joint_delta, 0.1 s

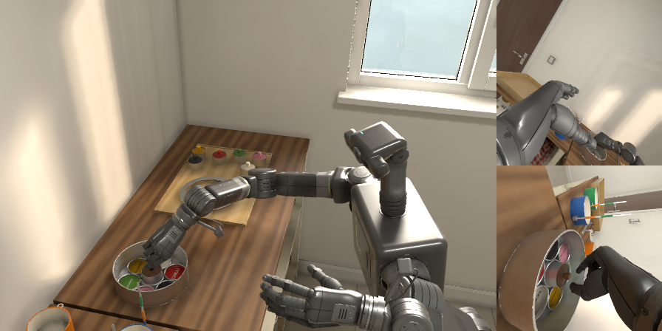R joints 86 24 -63 82 56 -58 -35, 694 -54 927, 65 -17 -74, 26 97 1, 12, tips 16 28 125, 15 65 126, 7 44 66, -10 41 59, -22 41 53. L joints 34 60 48 140 83 -76 94, 354 302 1218, 59 -80 -14, -79 -53 -29, 96, tips 15 12 123, 21 -106 124, 4 -106 125, -13 -107 122, -28 -104 102. Torso joints 181. Base. Camera 465 926 1858, -4 -84 -53, -100 4 1

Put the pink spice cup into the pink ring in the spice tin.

R531516516524513454519502t499499500i500501500m500500505r500500504l501499504 B500500500
